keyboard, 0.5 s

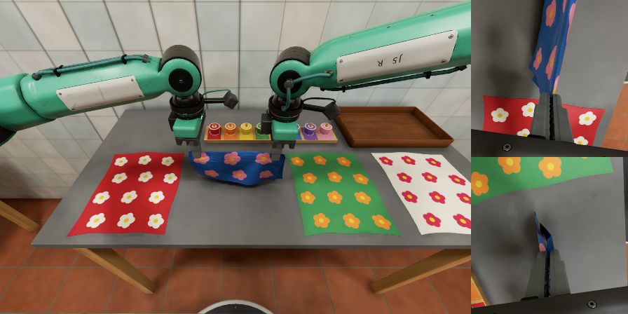R 102 358 354, 0 100 0, -5 0 -100, 3. L -100 358 364, 0 100 0, -4 0 -100, 2. Base. Head 0 46. Camera 512, 0 72 70, 100 0 0

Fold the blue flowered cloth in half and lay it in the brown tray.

R> r42 x3 L> r42 w1 x2
